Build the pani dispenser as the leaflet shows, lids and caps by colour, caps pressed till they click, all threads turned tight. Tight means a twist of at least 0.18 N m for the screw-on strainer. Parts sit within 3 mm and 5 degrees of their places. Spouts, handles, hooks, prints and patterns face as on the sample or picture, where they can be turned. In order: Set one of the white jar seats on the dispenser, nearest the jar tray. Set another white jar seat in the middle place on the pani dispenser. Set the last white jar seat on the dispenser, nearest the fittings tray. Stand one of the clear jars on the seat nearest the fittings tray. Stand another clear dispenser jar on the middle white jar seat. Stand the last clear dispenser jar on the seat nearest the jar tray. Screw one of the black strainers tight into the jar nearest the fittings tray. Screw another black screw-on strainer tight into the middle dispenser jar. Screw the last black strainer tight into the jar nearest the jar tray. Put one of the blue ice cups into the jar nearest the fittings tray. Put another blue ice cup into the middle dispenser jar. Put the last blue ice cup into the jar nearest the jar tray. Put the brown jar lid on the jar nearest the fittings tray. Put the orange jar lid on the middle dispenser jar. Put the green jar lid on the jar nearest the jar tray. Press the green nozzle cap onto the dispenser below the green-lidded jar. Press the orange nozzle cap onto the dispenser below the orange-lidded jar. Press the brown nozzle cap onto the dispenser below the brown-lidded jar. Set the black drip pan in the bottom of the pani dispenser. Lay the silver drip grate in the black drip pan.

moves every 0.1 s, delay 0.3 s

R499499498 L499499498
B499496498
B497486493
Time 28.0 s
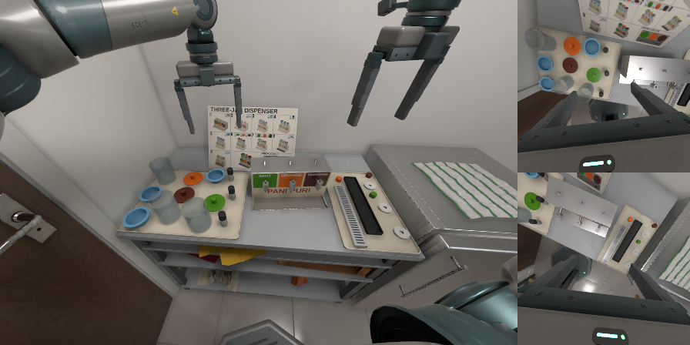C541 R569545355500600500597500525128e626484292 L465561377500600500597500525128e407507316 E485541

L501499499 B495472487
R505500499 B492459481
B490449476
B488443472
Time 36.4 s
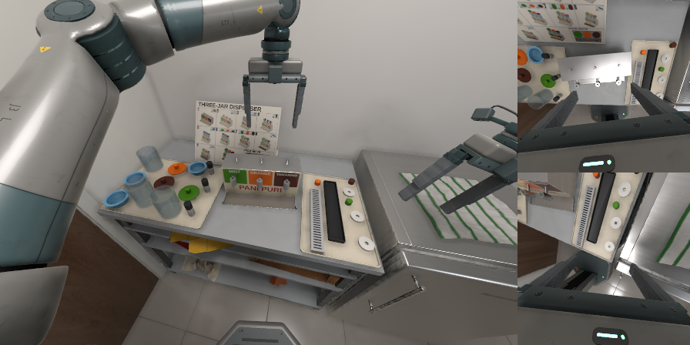C542 R600586323467594499594533496128e662549252 L508562380500600500600500496128e434507339 E502542

R490494505501495493500e494483519
R491493504501495493500e494482517
R493493504501496493500e494481515
R494493503501496493500e494485515
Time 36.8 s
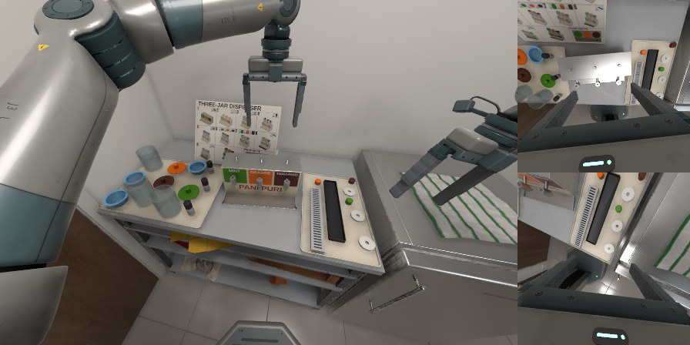C542 R596584326475597498597525503128e661543260 L508561380500600500600500496128e434506339 E502542

R496493503501497494500e494484512
R497493502501497494500e494485511
R497493502501498494500e494483509
R498493501501498494500e494485509
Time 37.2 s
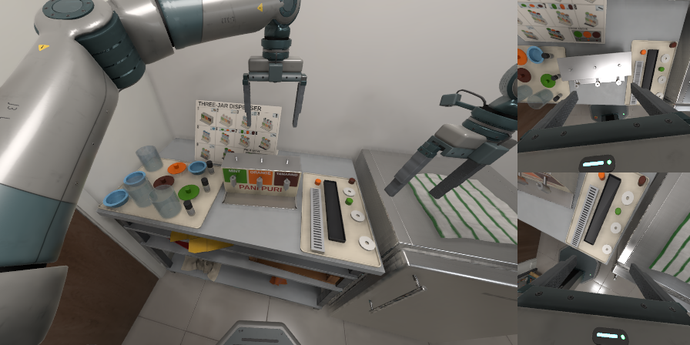C542 R594582327484599498598517509128e659537265 L508561380500600500600500496128e434506339 E502542

R498493501501499494500e494484508
R499493501501499495500e495486506
R500494501501499495500e495486505
R500494500501499496500e496489504
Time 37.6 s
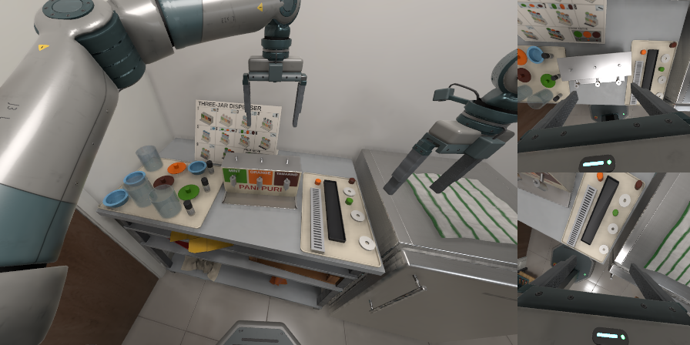C542 R594580328491600498599509511128e657531268 L508561380500600500600500496128e434506339 E502542

R500495500501499496500e496490504
R500496499e497492502
R500496500500499497500
hold
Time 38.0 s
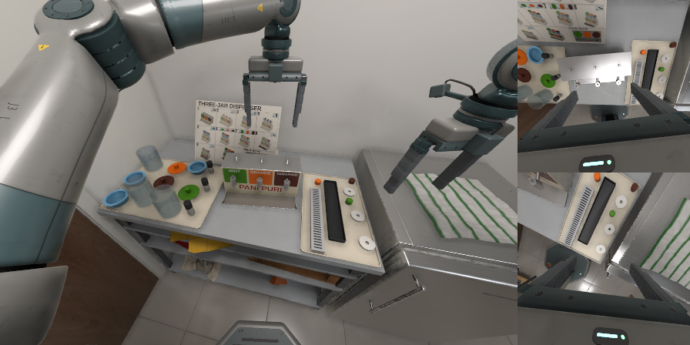C542 R594578329496600499599504512128e655527270 L508561380500600500600500496128e434506339 E502542

R499497500
R499498499501500499500
hold
hold
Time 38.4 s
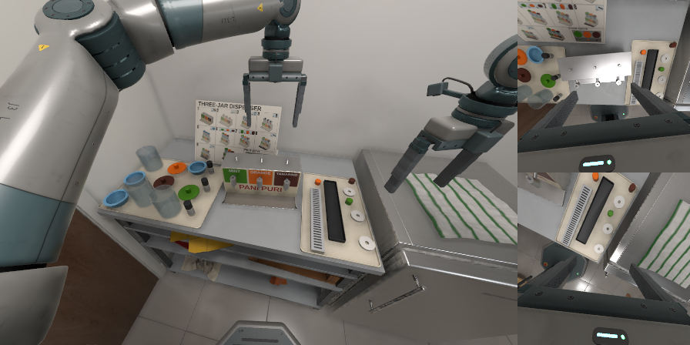C542 R594577329499600499599501513128e654524271 L508561380500600500600500496128e434506339 E502542

hold
hold
hold
hold
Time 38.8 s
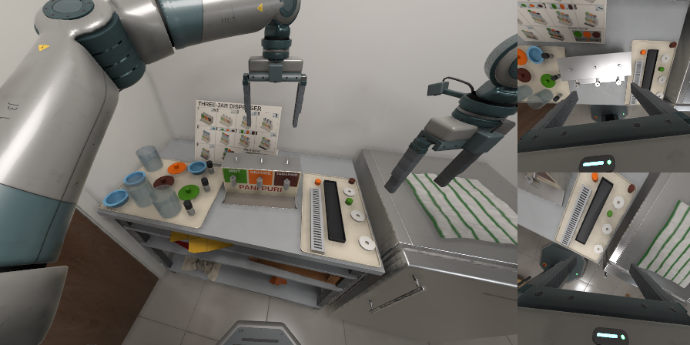C542 R594577329500600500599500513128e654524271 L508561380500600500600500496128e434506339 E502542

R498498498
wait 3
R498505501500505500496 L492503497
R498513504500511500490 L483507496500500500496
R498521507500517500500 L467516493
R498525509500520500494 L455522490
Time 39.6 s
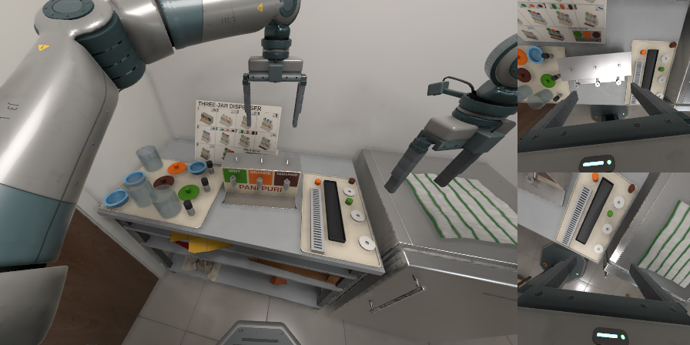C542 R594577329500600500599500513128e654524271 L508561380500600500600500496128e434506339 E502542

R498528509500522500500e499506507 L445527488500499500500
R498529509500523500494e498505508 L442529486500499500495
R498529509500523500500e498506509 L441530486
R499529510500523500494e498507510 L441530486499499500497
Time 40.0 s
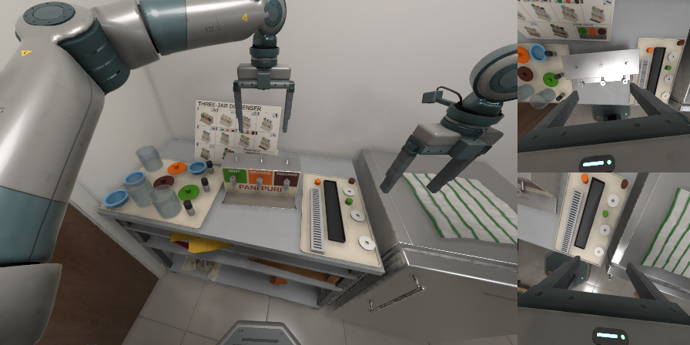C542 R594583331500600500600500496112e654526272 L499566378500600500600500496124e423509339 E502542

R498529510500523500500e497506511 L441530487
R498529510501523500494 L441530487500499500497
R498529510501523500500 L440530486
R498529510501523500494 L440530486500499500497e449521478
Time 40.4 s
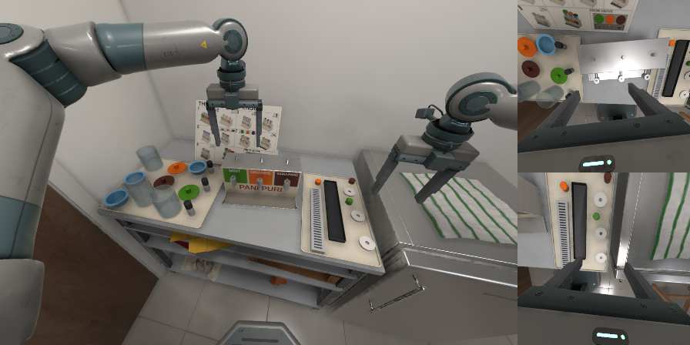C542 R594594335500600499595500468100e654528275 L479576374500600500600500497116e402514336 E502542

R499529509500523500500 L441530486e452520476
R498529509500523500495 L441530487499499500497e454522474
R499529510500522500500 L441530487e455523471
R498529510501522500494 L441530487500499500497e457523469
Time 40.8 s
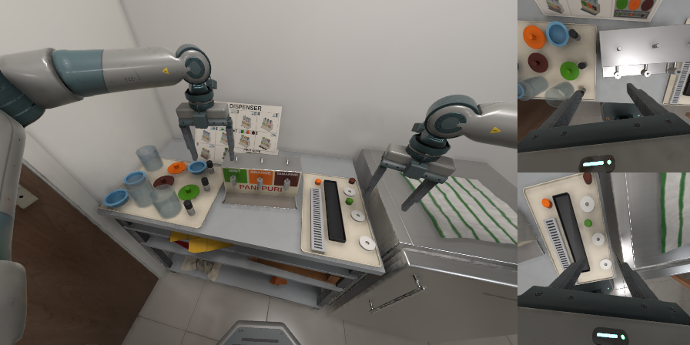C542 R594605339500600500582500443088e653530278 L458587370500600501600500498110e382522329 E502542

R498528510501523500500 L441530486e460521467
R498529509501523500494 L441530486
R499529510500523500500 L443529487
R499529510500522500494 L446528488500499501496
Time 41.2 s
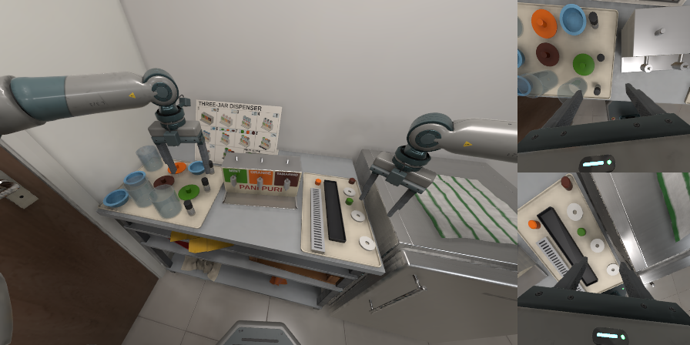C542 R593615343500600499563500423077e652533283 L437598365501600500600499499104e366529318 E502542

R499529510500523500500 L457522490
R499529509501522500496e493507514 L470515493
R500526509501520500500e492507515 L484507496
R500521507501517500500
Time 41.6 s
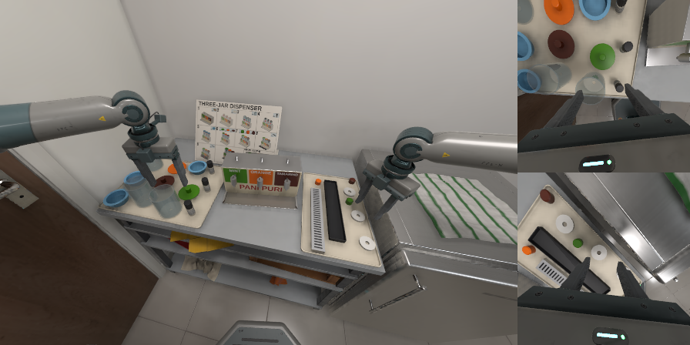C542 R593626347500600499539499408065e650536287 L417609361500600500600500500100e352537306 E502542

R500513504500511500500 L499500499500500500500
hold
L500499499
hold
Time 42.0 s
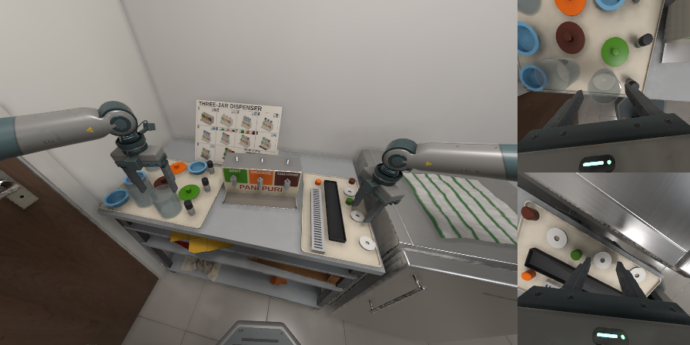C542 R593636350500600500515500401061e648539292 L409613360500600500600500500100e348540300 E502542

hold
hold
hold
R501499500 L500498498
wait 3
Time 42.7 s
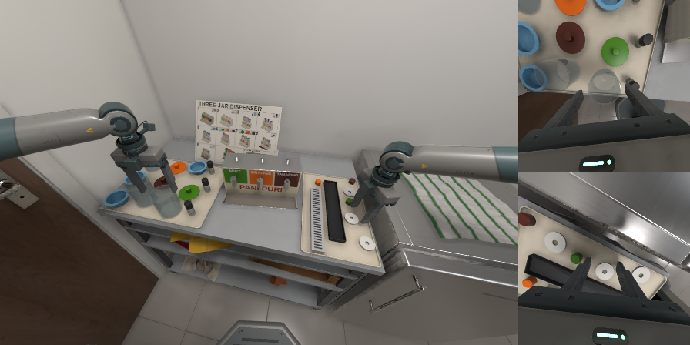C542 R593638350500600499510499401061e648540292 L409614360500600500600500500100e348540300 E502542

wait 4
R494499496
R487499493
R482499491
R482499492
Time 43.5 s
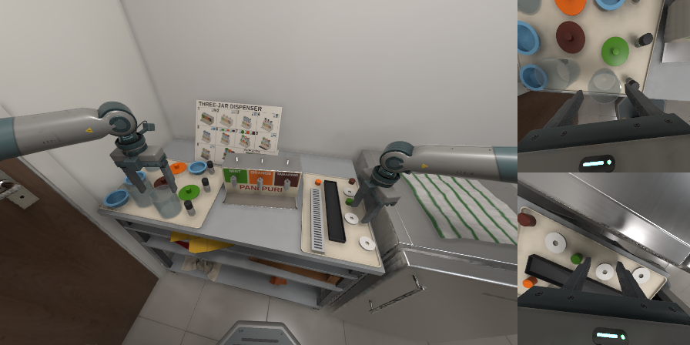C542 R593638350500600499510499401061e648540292 L409613359500600500600500500100e348540300 E502542

R487499494501500500500
hold
hold
hold
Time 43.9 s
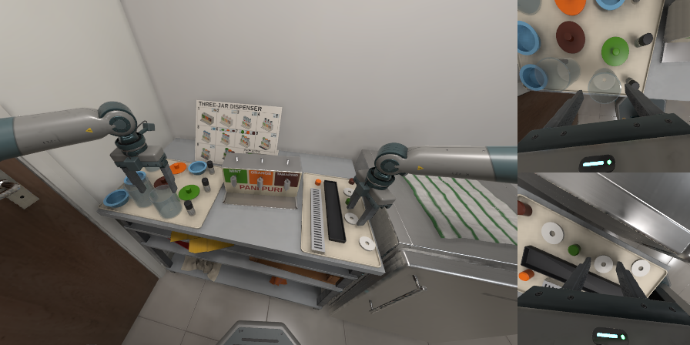C542 R587637348500600499510500401061e647540294 L409613359500600500600500500100e348540300 E502542

hold
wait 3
R500504500
R500509500
R500512500
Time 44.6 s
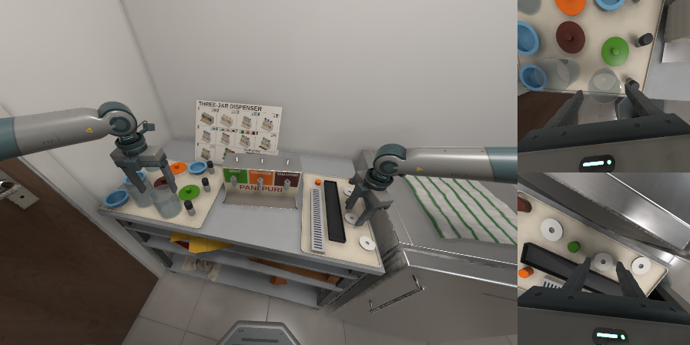C542 R586637348500600500510500401061e646540295 L409613359500600500600500500100e348540300 E502542

R500511500
hold
hold
R500500499
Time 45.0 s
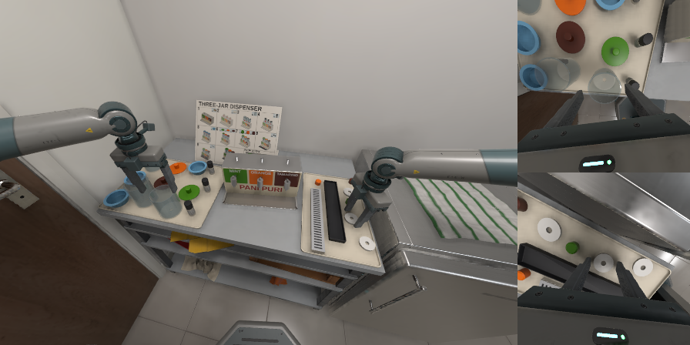C542 R586641348500600500510500401061e646541295 L409613359500600500600500500100e348540300 E502542

R500500499500500500482
hold
hold
hold
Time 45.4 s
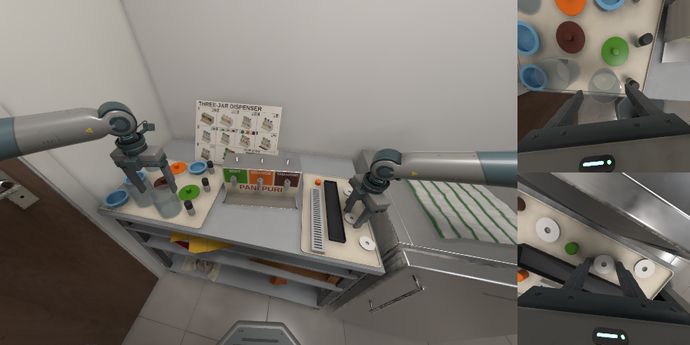C542 R586642348500600500510500401055e646542296 L409613359500600500600500500100e348540300 E502542

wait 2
R499491499
R496482499500499500500
R485469500500496500500e492481507
R472461501500493500500e485477515
R457458503500490500500e475475526 L500499499
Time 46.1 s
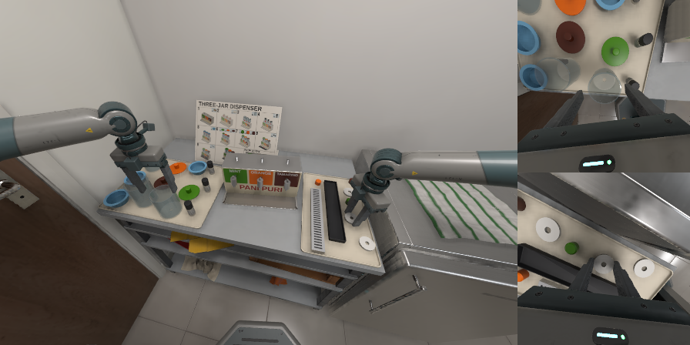C542 R586641348500600500510500401046e646542296 L409613359500600500600500500100e348540300 E502542

R448460506499488500500e470477532
R444464509499487500500e464477536
R444465512500488500500
R444465514500489500500
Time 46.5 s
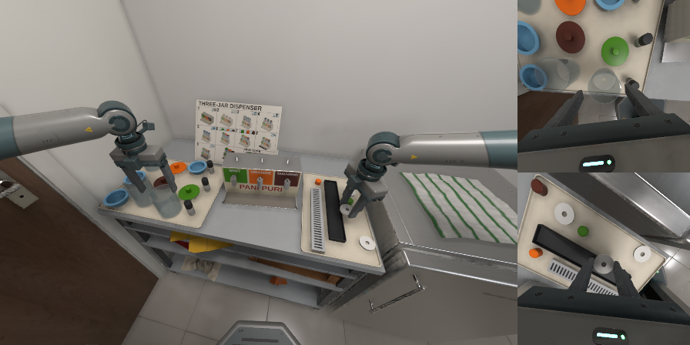C542 R576627349500600500519500402046e642534299 L409613359500600500600500500100e348540300 E502542

R444465515500490500500
R445465517500490501500e454480531
R445466519501490501500e453480528
R446467521501490501500e452482526
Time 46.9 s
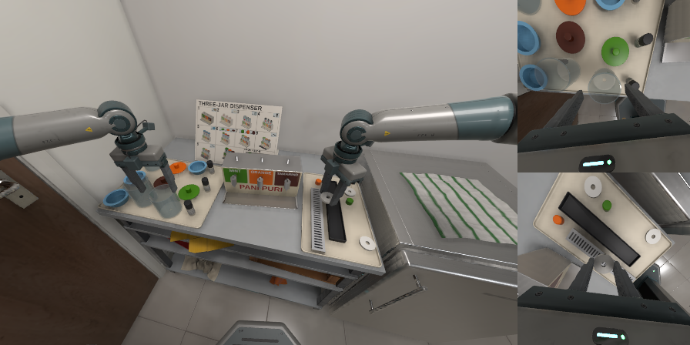C542 R556615354501600500533499406046e629526312 L409613359500600500600500500100e348540300 E502542

R446469522501490500500e449486526
R444473524500491500500e445490526
R443479525500491500500e443495525
R441485527500491501500e441499524
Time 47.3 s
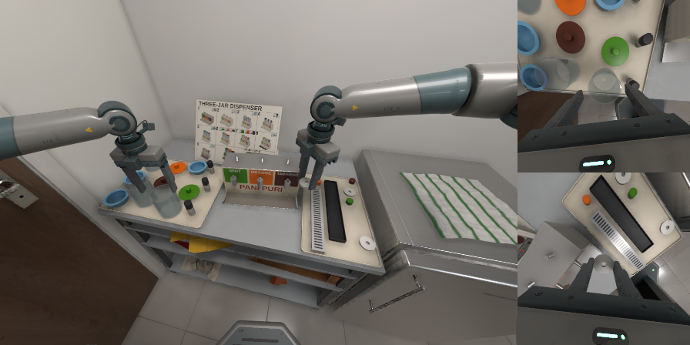C542 R537603361500600500545500411046e613519322 L409613359500600500600500500100e348540300 E502542

R442488528501491501500
R442489530501491501500
R442491530501492500500
R442493531501492500500
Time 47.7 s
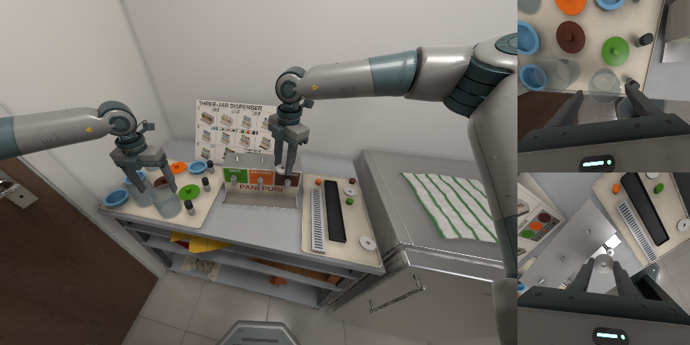C542 R516596370501600499554499416046e593516331 L409613359500600500600500500100e348540300 E502542

R442496531501492500500
R444500532502492501500
R448503530502493501500
R460507524502495501500
